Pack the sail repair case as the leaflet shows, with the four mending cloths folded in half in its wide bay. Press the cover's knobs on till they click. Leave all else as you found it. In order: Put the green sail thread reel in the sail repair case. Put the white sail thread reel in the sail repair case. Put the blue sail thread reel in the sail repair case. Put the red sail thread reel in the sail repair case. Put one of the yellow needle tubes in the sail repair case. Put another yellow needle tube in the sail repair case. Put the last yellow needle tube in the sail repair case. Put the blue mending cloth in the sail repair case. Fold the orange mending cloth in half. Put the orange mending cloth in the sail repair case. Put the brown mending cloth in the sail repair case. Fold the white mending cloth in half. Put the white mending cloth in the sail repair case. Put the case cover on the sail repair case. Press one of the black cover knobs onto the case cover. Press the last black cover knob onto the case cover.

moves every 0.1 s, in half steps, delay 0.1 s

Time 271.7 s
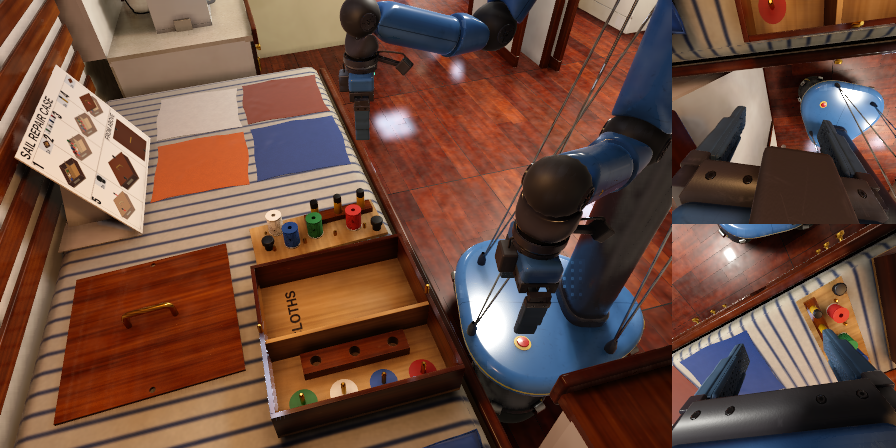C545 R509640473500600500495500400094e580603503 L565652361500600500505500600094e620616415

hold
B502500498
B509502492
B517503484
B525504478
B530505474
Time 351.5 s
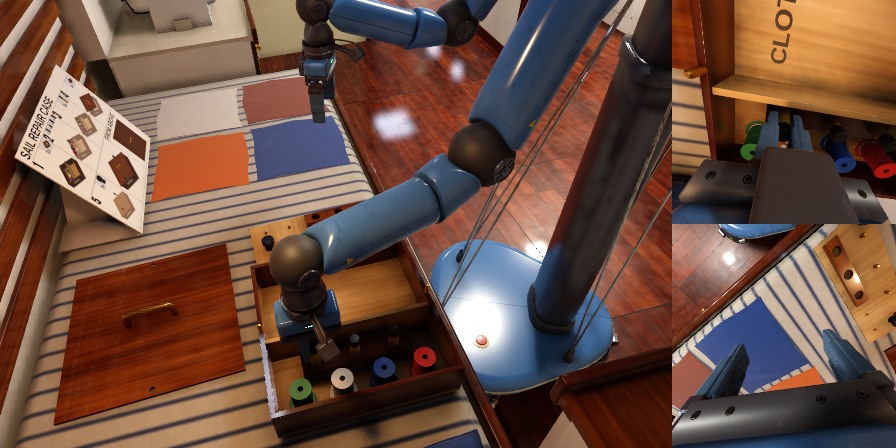C545 R487640491500600500480500402094e562603511 L484676354500600500597500524017e552606395

L500510500
L500510500
L500510500
L502506500
L500502500
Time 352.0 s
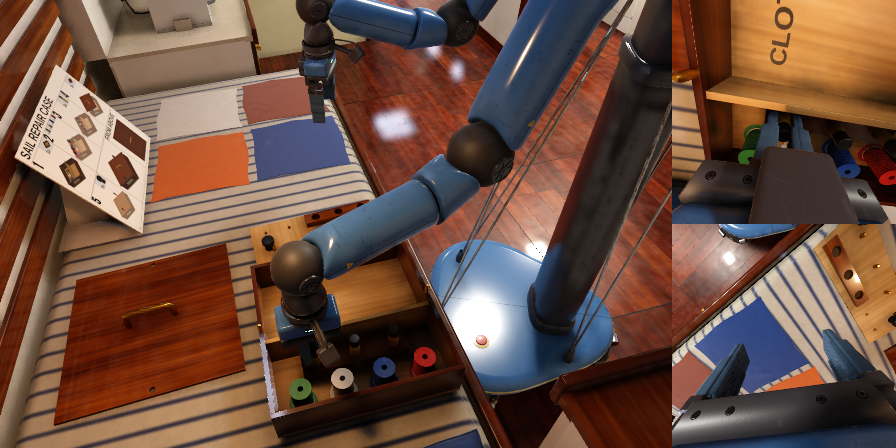C545 R487640491500600500480500402094e562603511 L484678354500600500597500524017e552606395

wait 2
L500500500500500500513
L500498500
R499500502500492500500 L500484500
R499500506500484500497 L500468500
R499500515500476500500 L502452501
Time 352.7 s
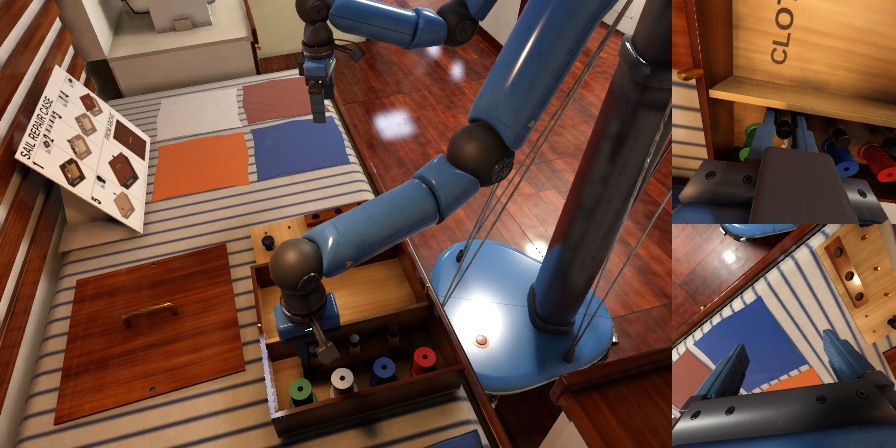C545 R487640492500600500486500401094e562603511 L484675354500600500597500524030e552606395

R499500521500468500494 L502444501
R497500528500464500500 L502448508
R494502534500464500497 L502454516500500498505
R494504543500466500500 L504462534
R494504551500466500497 L507466552500500500503
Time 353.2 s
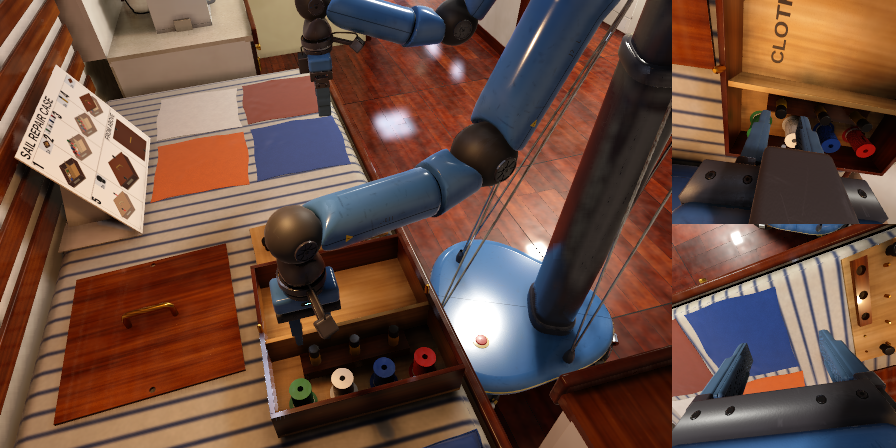C545 R486641500500600500518500402085e562603514 L485662358501600500597499524035e554608398

R491504556500464500500 L508470568
R492504558500464500497 L508472576
R491502556500466500500 L507478579
R491502554500466500500 L505484579500498500504
R488504550500464500500 L505490577502496500500
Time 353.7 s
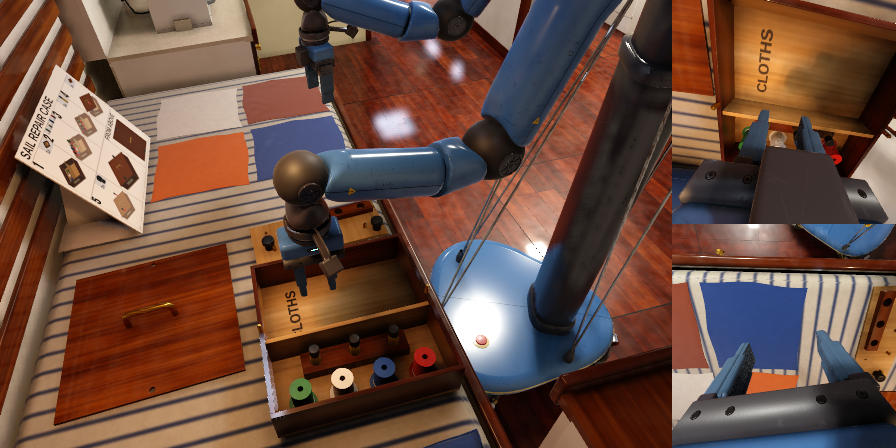C545 R483642515500600499550499413079e561603520 L487655378500600499597500525042e560612407

R487504548500464502495 L503492580502496500500
R485502549500466502500 L502492584500496500500
R485502549502466500500 L503492588500496500504
R485504549502464500500 L502492592502494500500
R483504547500464500495 L501494597
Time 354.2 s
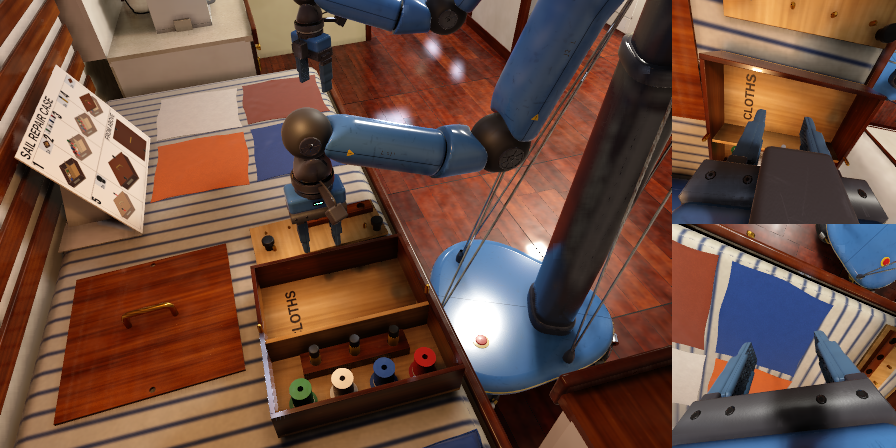C545 R479643529500600500576500435074e557601525 L488653402500600499596500529046e564613414

R482502546500466500500 L504496598502496500500
R482502546500466500500 L504496598500496500503
R484502545500466502500 L502494598500496500500
R486502543500466502495 L502494598502496500500
R487502540500466500500 L502496598502496501500
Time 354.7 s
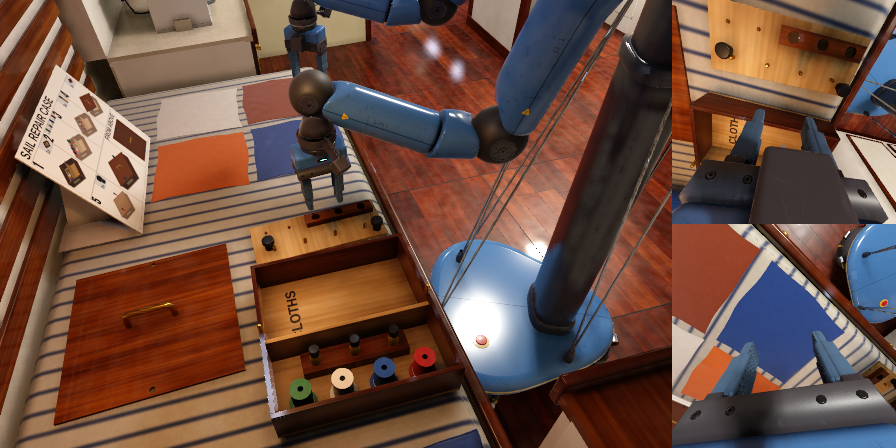C545 R475644541500600500593500463064e553597531 L488652429501600499594500533049e565613420

R489502538500466500500 L504496598502496501504
R491502537500468500500 L504496598502494500500
R493502537500468500496 L504494598
R496502534500466500500 L502494598500496500500
R498502533500468502500 L504494598500494500500
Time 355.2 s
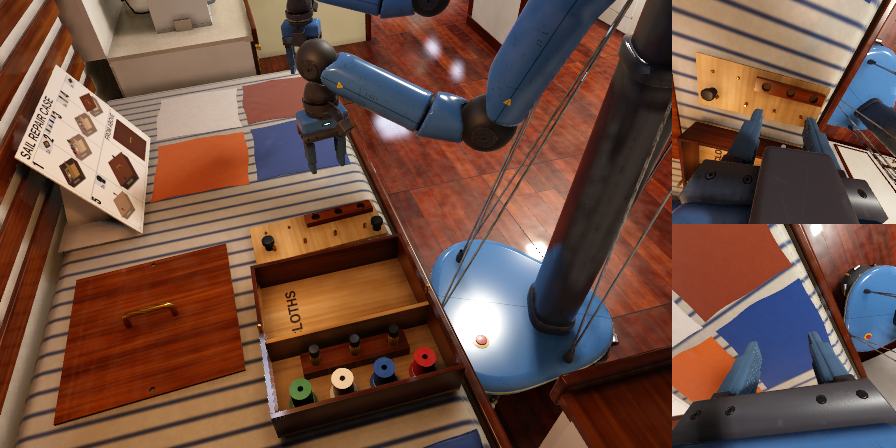C545 R472645552501600499600499494060e550594535 L489651456500600499593500537053e561612428

R499500531500472502500 L505492598502492500500
R503502530500474500500 L509492597502492500500
R503502528502476500500 L511494596502492500500
R503502528502476500497 L514494598502492501500
R502500526500476500500 L516494597500492502500
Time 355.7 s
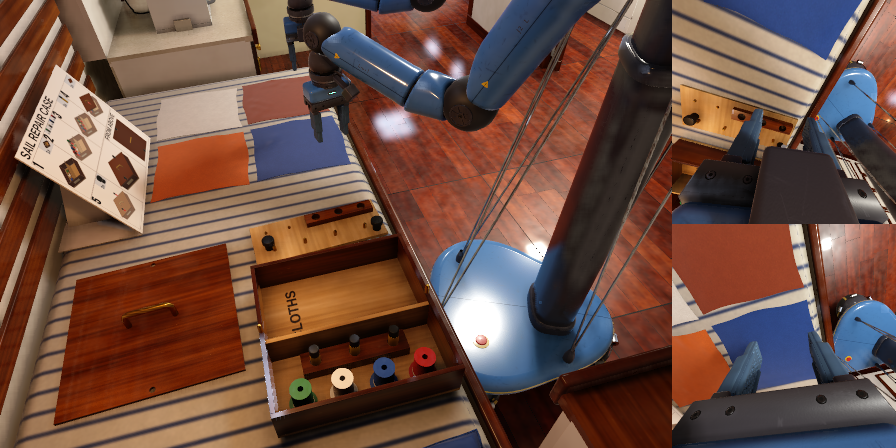C545 R473646560500600500598500520060e550593539 L492649483500600500590500544053e556608439

R502500526500476500500 L520492596500492500500
R502500524500476500500 L521492596502492500500
R504500524500476500500 L521494594502492500500
R505500521500478500500 L521494594500492500500
R505502519500478500497 L523492595500492500500
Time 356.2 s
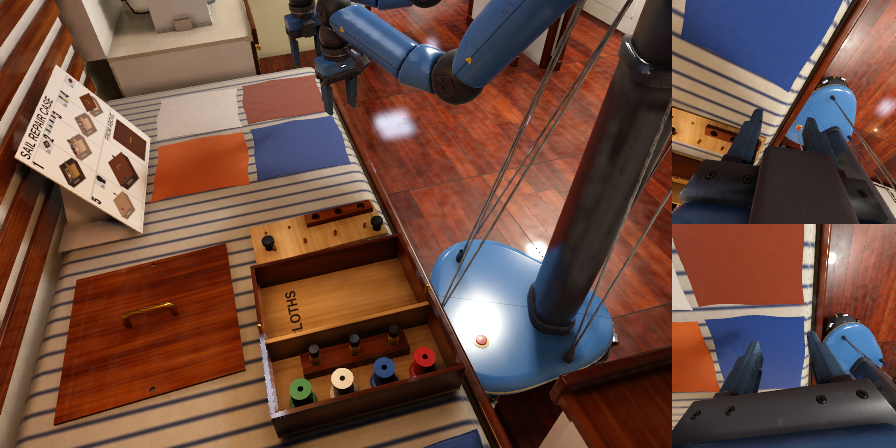C545 R473646567500600500591500541057e549592542 L497647510500600499586500551053e552601454

R506502517500478500500 L523494587502492500500
R505500513500480500500 L521494575502494500500
R504500509500486500500 L514494558502496500500
R503498505500492500500 L510496539
R502498501500496500500 L506498517500498500500
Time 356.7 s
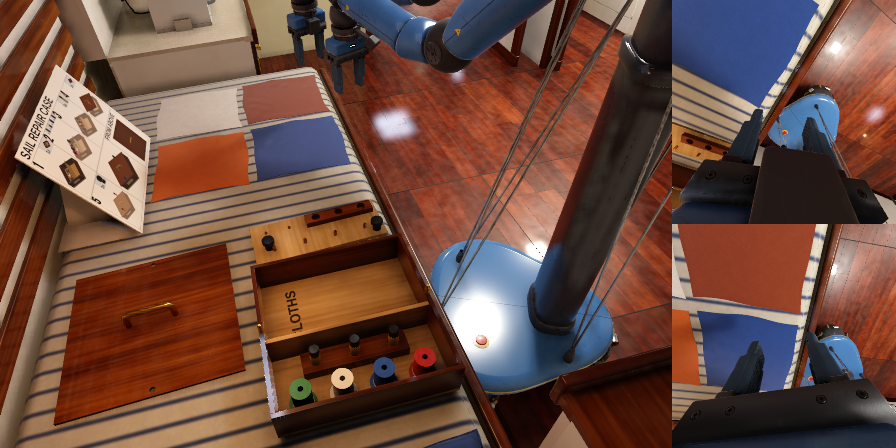C545 R475646570500600500584500555054e550592544 L502646528501600499583500555053e551593465

hold
R500500500
hold
hold
L500500500 B500498502
B499494506
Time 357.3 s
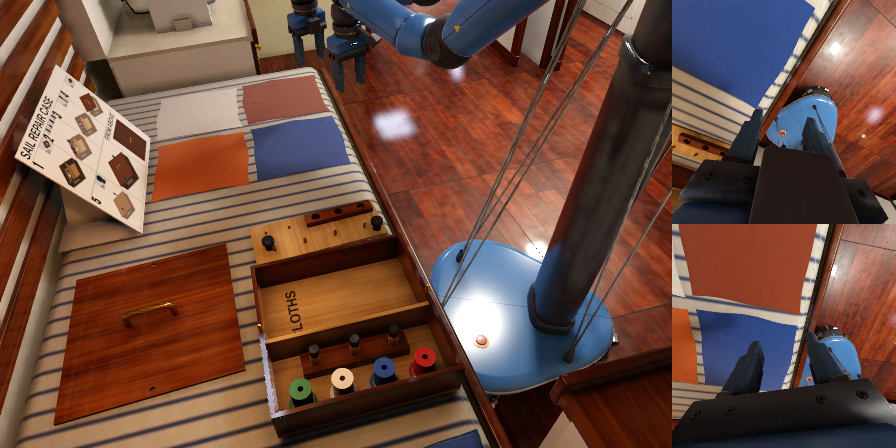C545 R475646570500600500583500555054e550592544 L502646529501600499583500556053e551593466

B498490510
B497486514
B496482518
B496478523
B495475526
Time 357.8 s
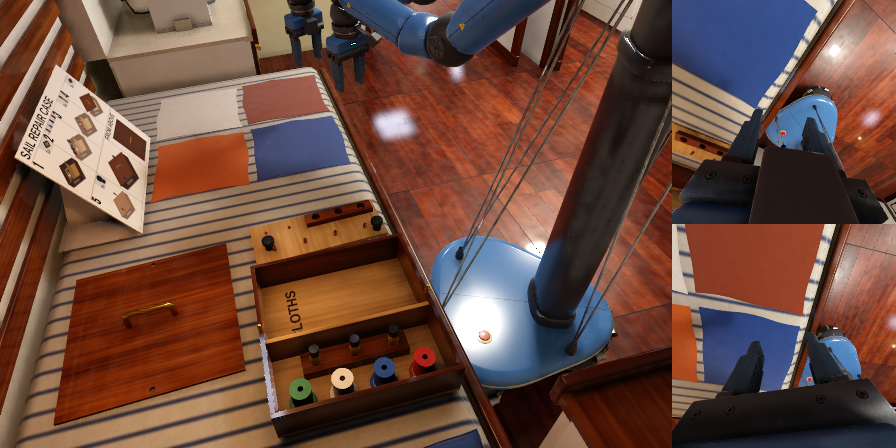C545 R472646569500600500580500560054e548592547 L502646529501600500580500560053e554593470

B495472530
B494468533
B494465537
B493462540
L500500502 B493459543
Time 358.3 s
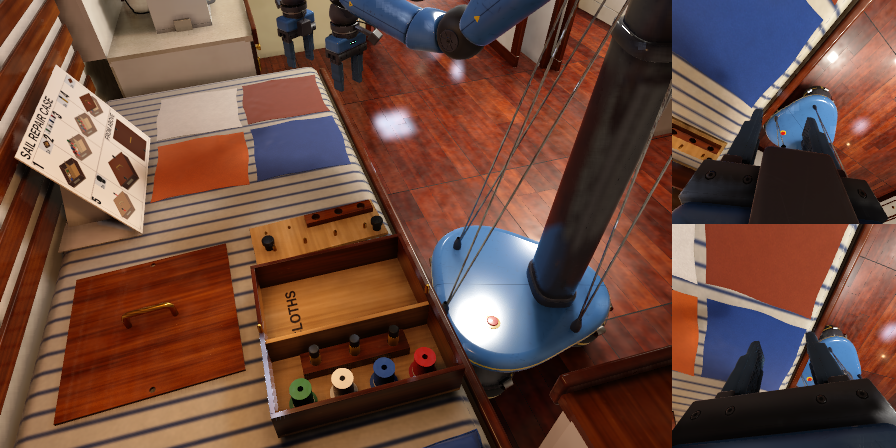C545 R466646566500600500572500569054e544592555 L501646531501600500572500570053e560593478

B493456545
B492453548
B492452550
B492450552
B492448554
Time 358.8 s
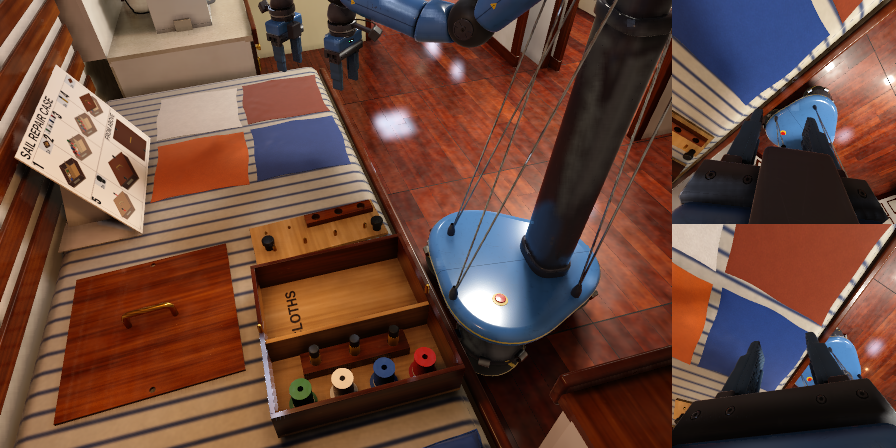C545 R458646562500600500558500581054e537592565 L499646533501600500558500582053e567593492

B491447555
B491446556
B492445557
B492445557
B491445557
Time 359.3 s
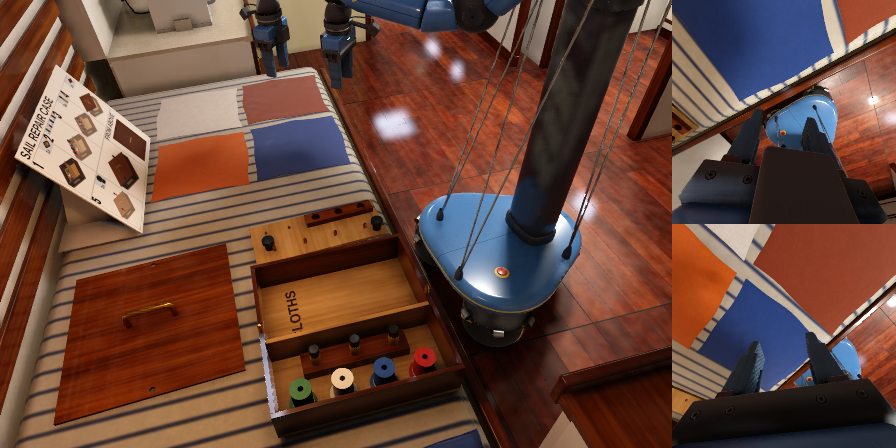C545 R451646554500600500540500592054e527592574 L497646535501600500539500592053e571593510

B491445557
B491445557
B492446556
B492447555
B492448554
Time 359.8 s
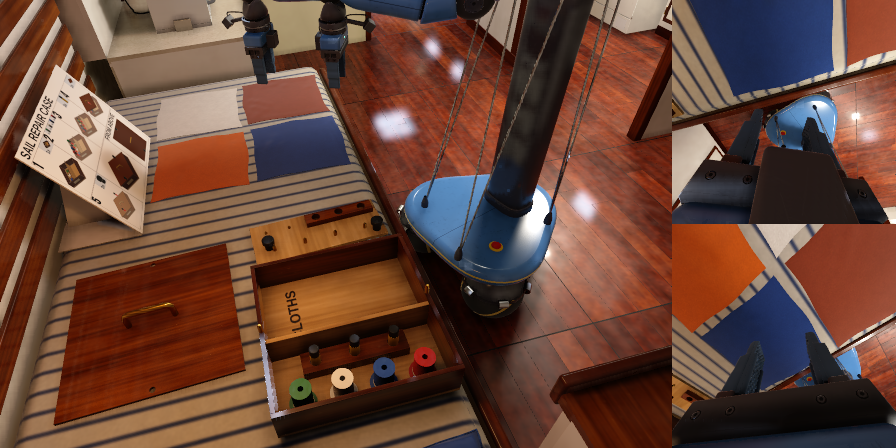C545 R444646545500600500519500598054e514592581 L493646536501600500518500598053e572593528

B491450552
B492452550
B492454548
B493456546
B493459543
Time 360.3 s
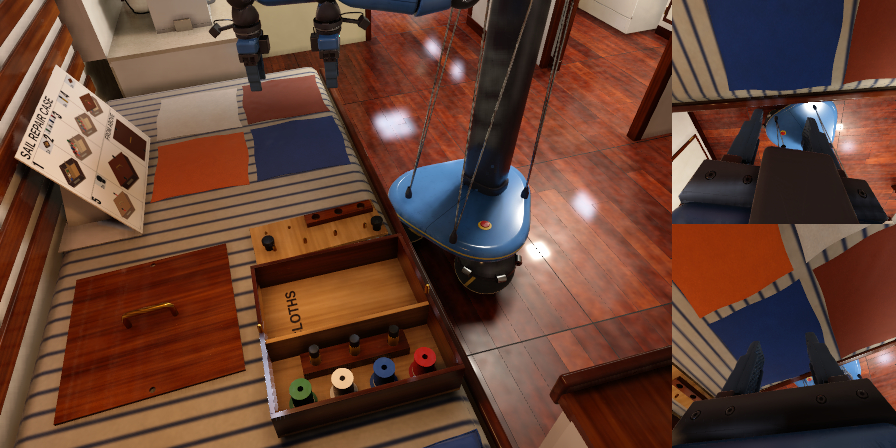C545 R441646536500600500499500600054e503592584 L491646537501600500499500600053e569593543

B493462539
B493465536
B494468533
B495472530
B496475526
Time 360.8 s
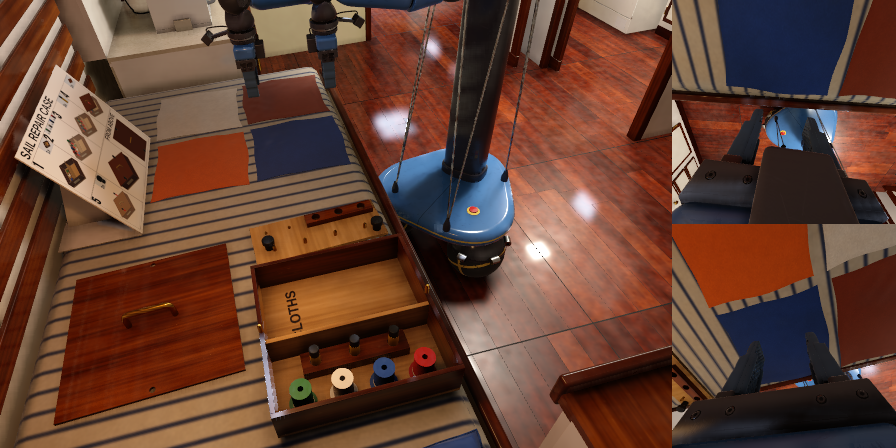C545 R439646529500600500485500599054e494592586 L488646537501600500485500599053e565593554

B496479522
B497483518
B497487514
B498490510
B499494506
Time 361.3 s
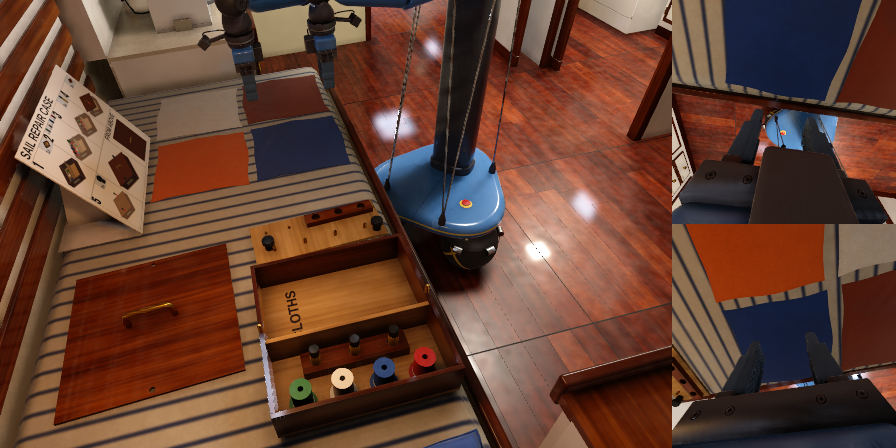C545 R438646525500600500478500598054e490592586 L487646536501600500478500597053e563593559

hold
hold
hold
R502506500e500506500 L502506500e500506500
R500520502e500520500 L500520502e500520500
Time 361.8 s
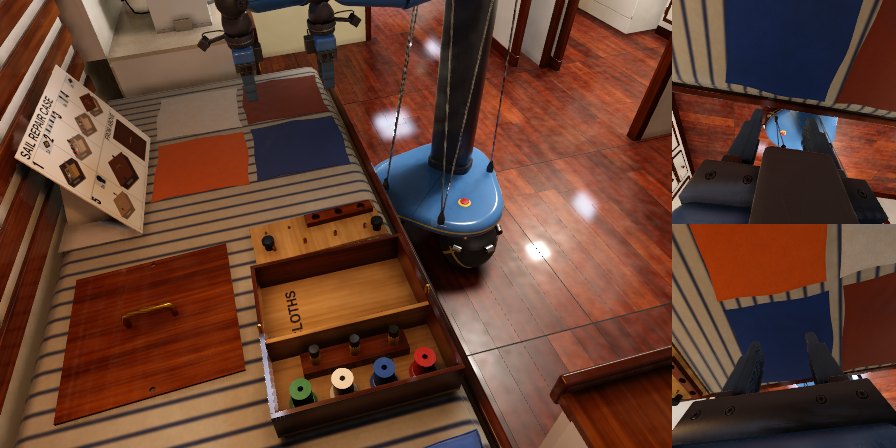C545 R438646525500600500478500597054e490592586 L487646536501600500477500597053e563593559

R500536502e500534500 L500536502e500534500
R498548500e500540500 L498548500e500540500
R500548498e500540500 L500548498e500542500
R500540498e500540500 L500540500e500542500
R500536500e500542500 L502538500e500542500
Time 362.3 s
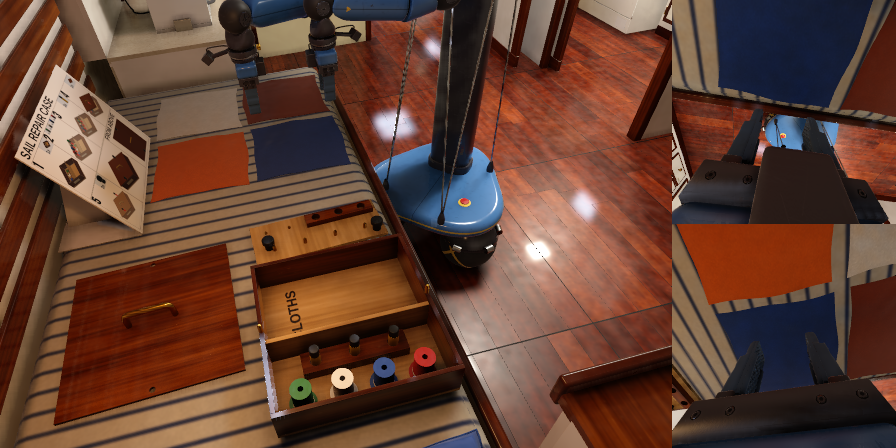C545 R438658525500600500478500597054e490602586 L487658536501600500477500597053e563604559

R500530502e500542500 L500530502e500542500
R500516502e500528500 L500514500e500528500
L500502500
hold
hold
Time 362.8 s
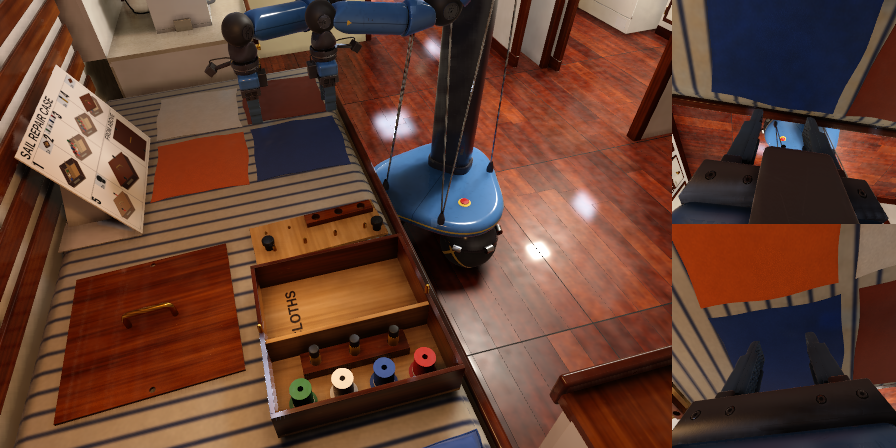C545 R438663525500600500478500597054e490608586 L487663536501600500477500597053e563610559

hold
R503512495 L501512496
R502526491 L502526491
R503540487 L503542487
R504552484 L505554486
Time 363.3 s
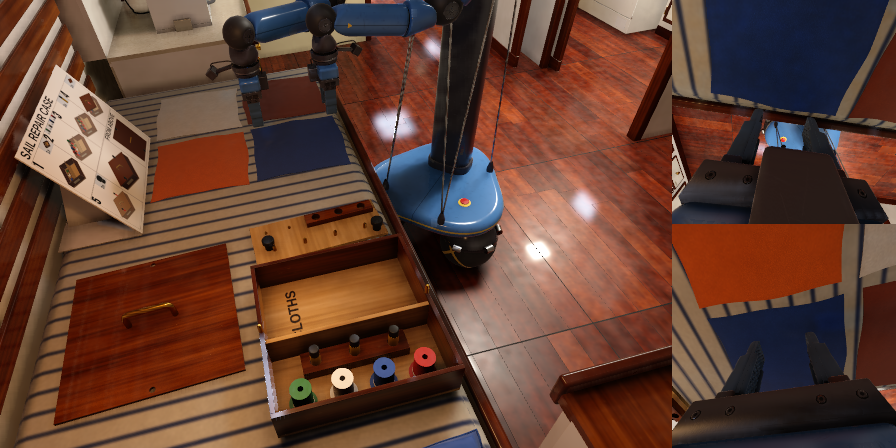C545 R439667524500600500478500597054e489607585 L487667535501600500477500597053e563609558

R503558487 L503558489
R502558493 L502558493499500502500
R501558498 L501558498
R500556500 L500556500
R500542500 L500540500
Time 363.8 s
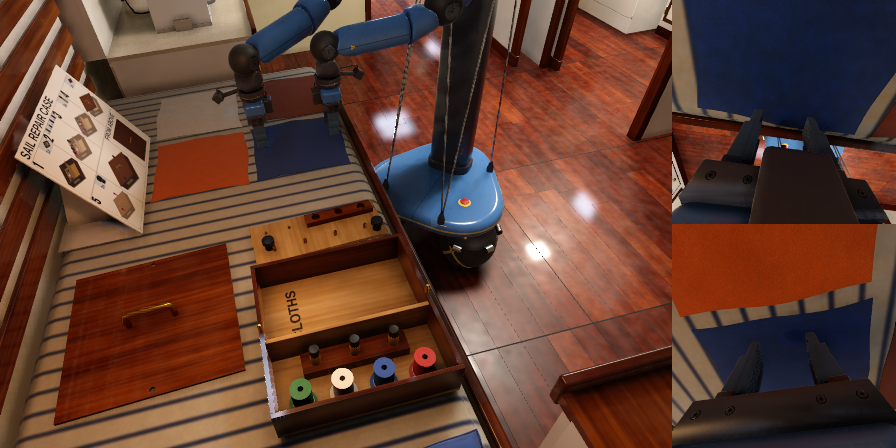C545 R439683521500600501478499597054e487602581 L488683533500600500477500597053e562608557

R500526500 L500526500
R500512500 L500512500
L500502500
hold
hold
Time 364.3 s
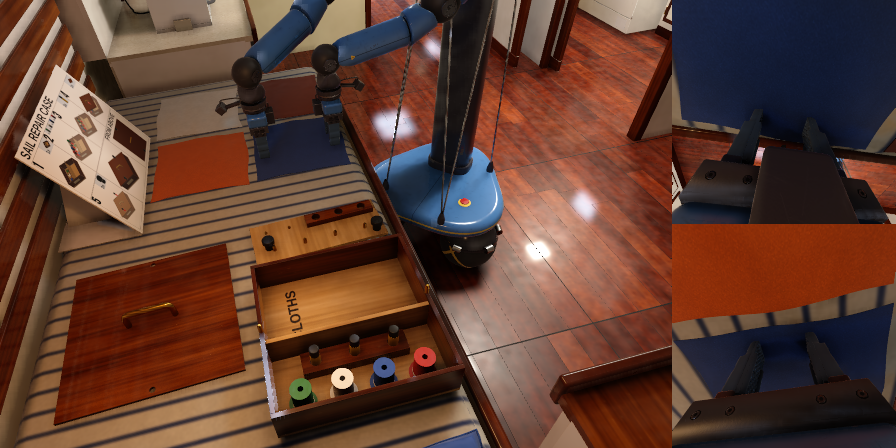C545 R439688521500600500478500597054e486600579 L488688533500600500477500597053e561607557

hold
R500502500 L500502500
R500504500 L500506500
R500504500 L500506500
R500504500 L500506500
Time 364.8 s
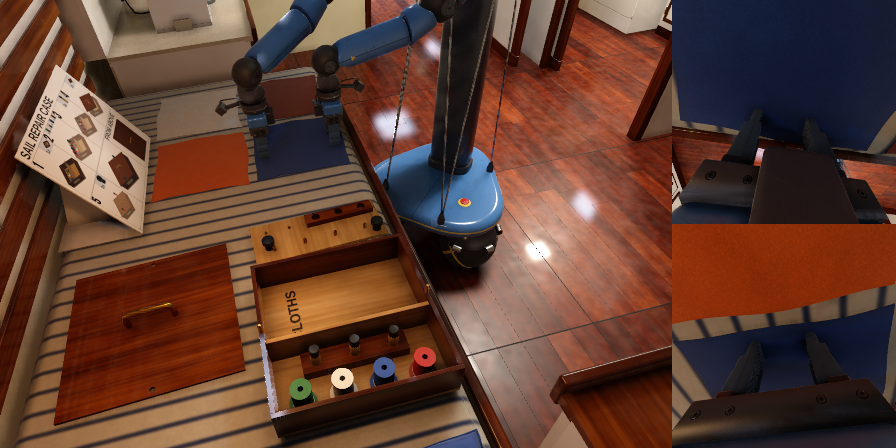C545 R439688521500600500478500597054e485599579 L488689533500600500477500597053e561607557

R500506500 L500508500
hold
hold
R500504500500500500490 L500508500500502500490
R500504500500500500490 L500508500500502500490
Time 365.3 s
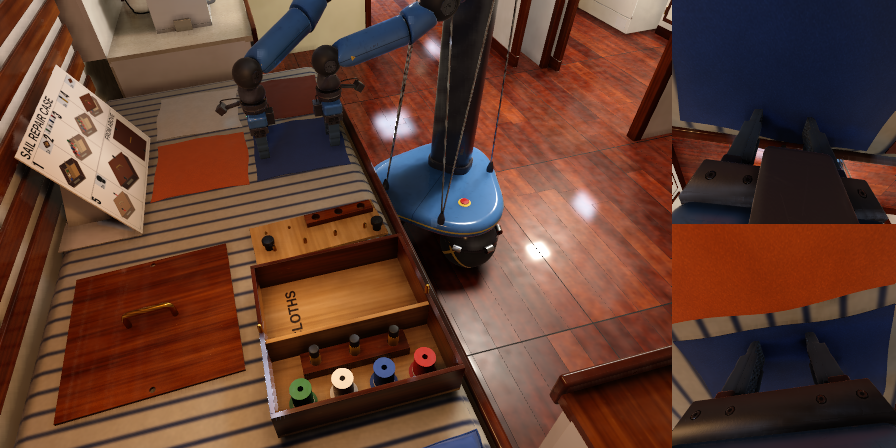C545 R439688521500600500478500597054e485599579 L488689533500600500477500597053e560606557

R500506500500500500490 L500506500500500500490
hold
hold
L502508500
R500504502500500498491 L502508500500500500493
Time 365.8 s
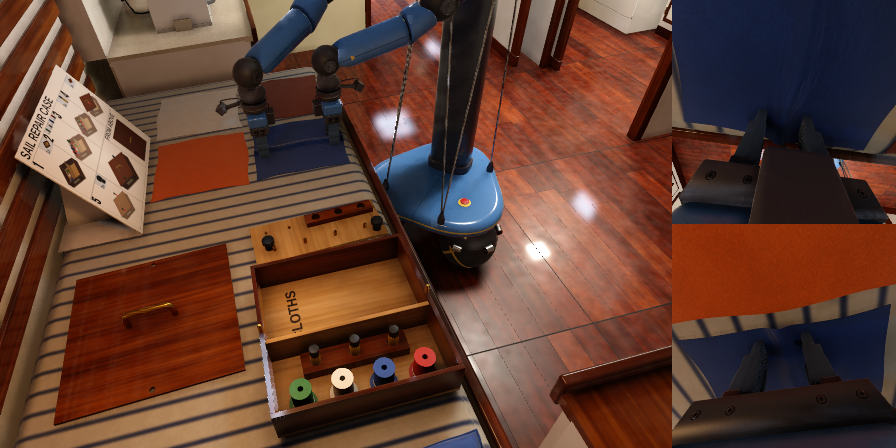C545 R439688521499600500478500597044e485599579 L488689533500600500477500597043e560606557

hold
R500506502
hold
R502506500502500500492 L502508500500500500490
L502508500500500500490
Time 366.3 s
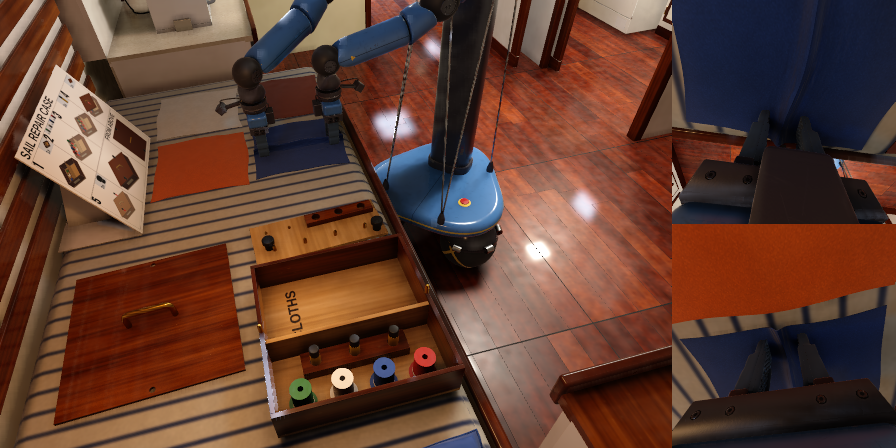C545 R439688521500600500478500597027e485599579 L488689533500600500477500597027e560606557

R502508500 L502508500500500500503
hold
R500506500500500500493 L502510500500500500493
L502510500502500500490
L502508501502500500490
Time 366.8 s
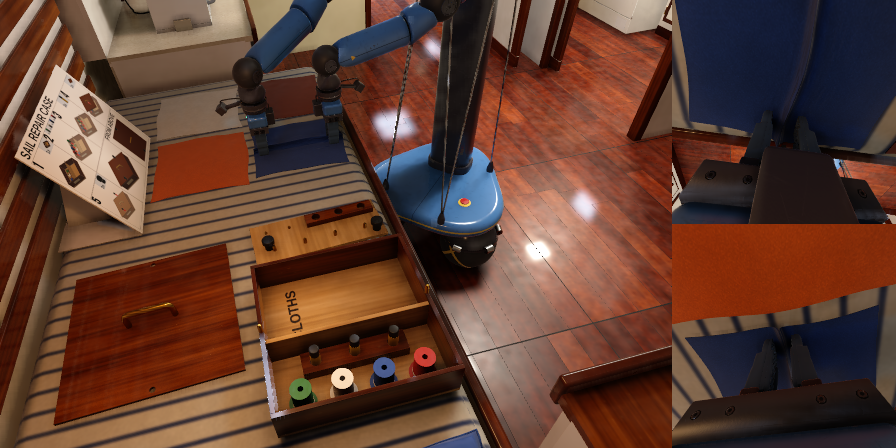C545 R439688521499600500478500597020e485599578 L488689533500600500477500597024e560606556

hold
R502508501500500498490 L500508502500500500492
R502508501500500498490 L500510502
R501506504500500500503 L500510502500500500491
L500508502500500500504
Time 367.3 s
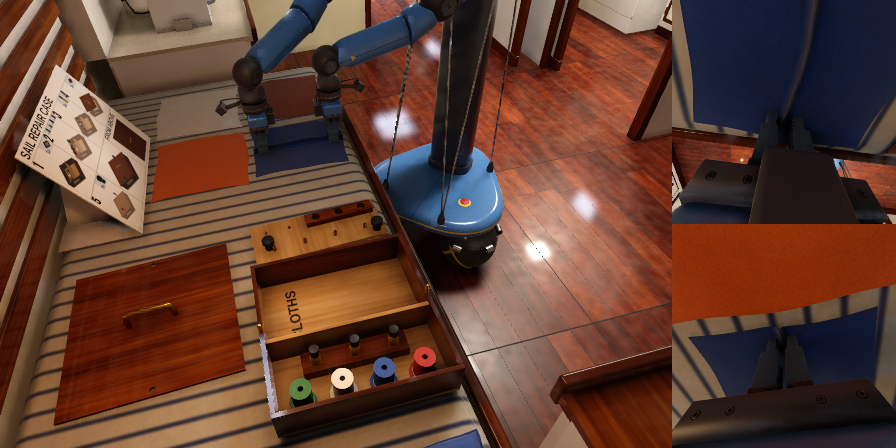C545 R439688521499600499478501597010e486600579 L488689533500600500477500597012e560606557

R500508502501500498495 L502508501500500500494
R500508502501500498495 L502508501502500500494
R500508502502500500493 L502510501502500500494
R500508502500500500495
hold
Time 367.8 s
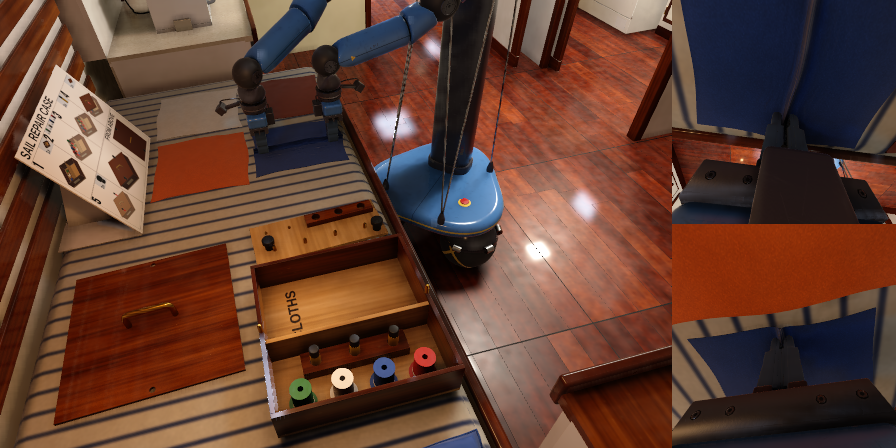C545 R439688521499600500478500597003e485599578 L488689533500600500478500597003e560606556

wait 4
L500508502
R502506501
hold
R502508501 L502510501
hold
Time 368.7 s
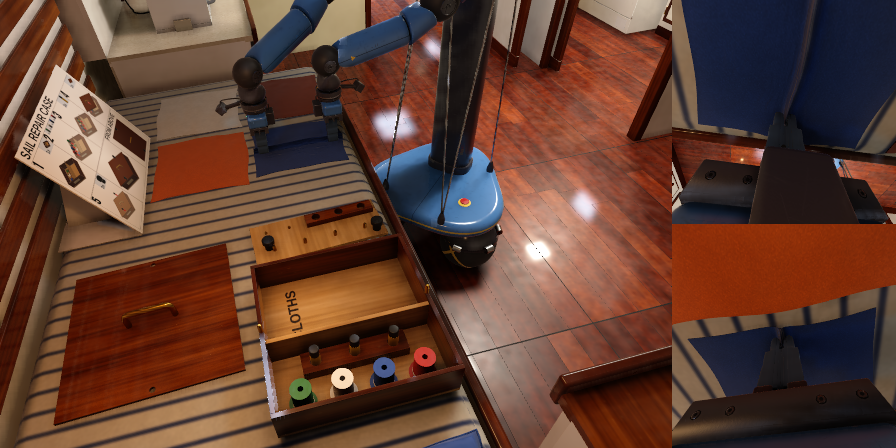C545 R439688521499600499478500597002e486600579 L488689533500600500478500597003e560606556

L500508502
hold
hold
L500510502
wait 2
R502510501 L502508501
hold
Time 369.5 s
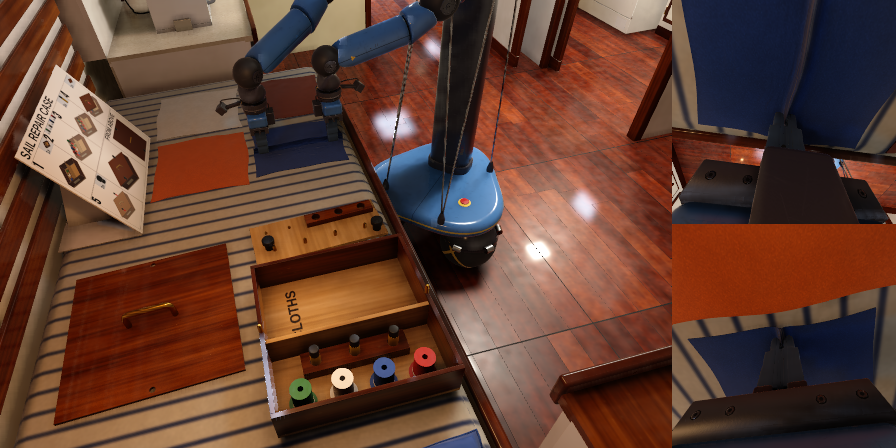C545 R439689521499600499478500597002e485599579 L488689533500600500478500597003e560606556

R502508501
L500510502
hold
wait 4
L502508501
hold
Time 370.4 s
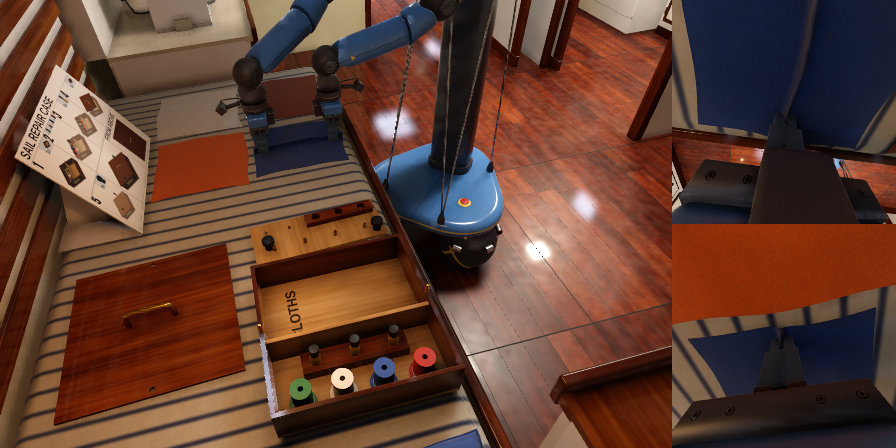C545 R439688521499600499478500597002e485599579 L488689533500600500478500597003e560606556

hold
L500510502
hold
hold
hold
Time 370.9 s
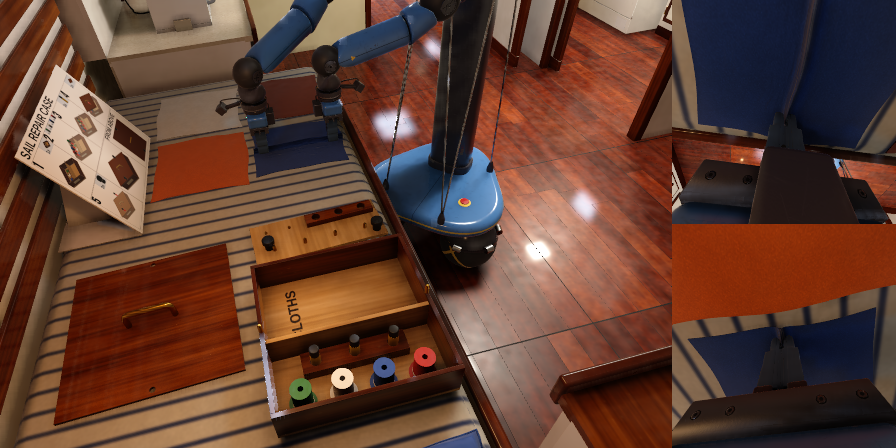C545 R439688521499600499478500597002e485599579 L488689533500600500478500597003e560606556

hold
L502508501
hold
hold
L500510502
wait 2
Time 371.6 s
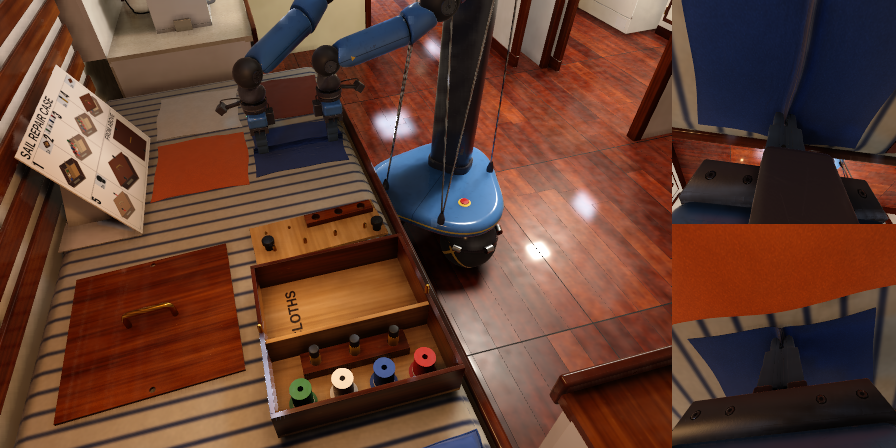C545 R439688521499600499478500597002e485599579 L488689533500600500478500597003e560606556

hold
L502508501
hold
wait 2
L500510502
hold
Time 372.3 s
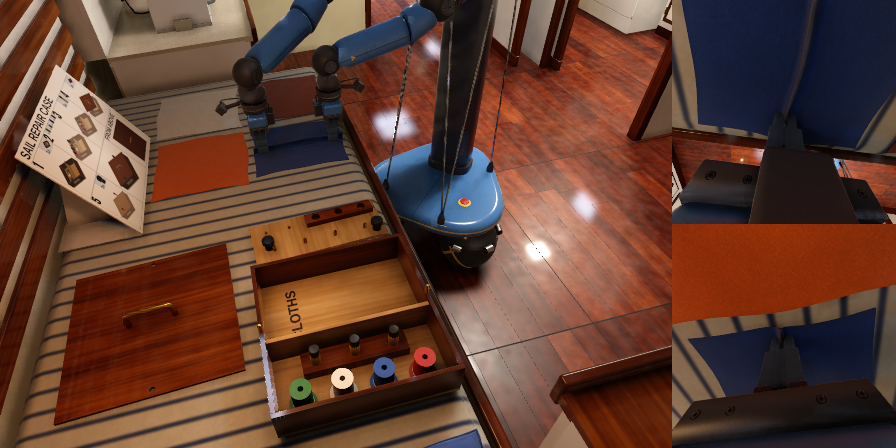C545 R439688521499600499478500597002e486599579 L488689533500600500478500597003e560606556

L500508502
hold
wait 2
R502496501 L500496502
R502482501 L500482502
R500462500501498498500 L500462500
